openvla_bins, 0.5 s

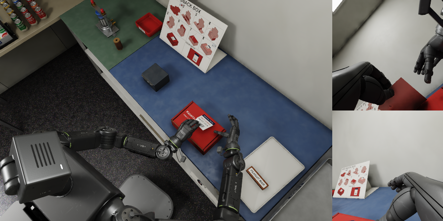R 266 64 1046, -41 -48 78, 65 -75 -11, 81, tips 13 -11 103, 18 89 104, 4 89 106, -10 90 102, -24 88 86. L 148 71 1045, 70 -37 61, -24 68 69, 0, tips 13 -38 103, 16 -46 105, 3 -46 104, -10 -41 101, -23 -43 91. Base. Camera 1979, -12 -43 -90

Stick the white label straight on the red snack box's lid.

114 111 150 128 128 128 255 128 128 128 128 128 128 128 128 128 128 128 128 128 128 128 121 148 148 128 128 128 0 128 128 128 128 128 128 128 128 128 128 128 128 128 128 128 128 128 128
